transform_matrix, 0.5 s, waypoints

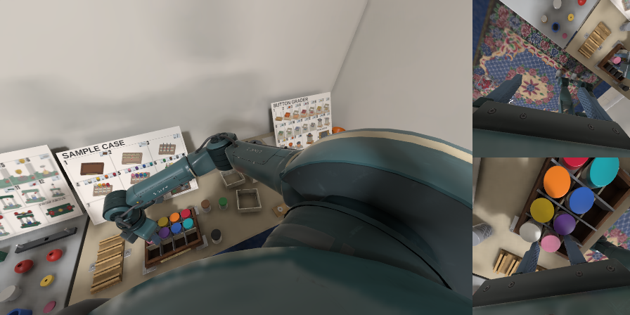R 443 3 838, -1 0 -100, -92 -40 1, 48. L 373 338 1128, 0 0 -100, 0 -100 0, 110. Base. Head -45 43. Camera 88 -58 1406, 52 -52 -68, -71 -71 0
right matrix: 0.400 -0.917 -0.006 0.443 -0.917 -0.400 -0.002 0.003 -0.001 0.006 -1.000 0.838; gripper: 0.048
left matrix: 1.000 0.001 0.000 0.373 0.001 -1.000 0.000 0.338 0.000 0.000 -1.000 1.128; gripper: 0.110
base: 0.000 0.000 0.000
head: -0.783 0.750

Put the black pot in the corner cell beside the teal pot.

right matrix: 0.399 -0.917 -0.005 0.416 -0.917 -0.399 -0.002 -0.027 0.000 0.006 -1.000 0.866
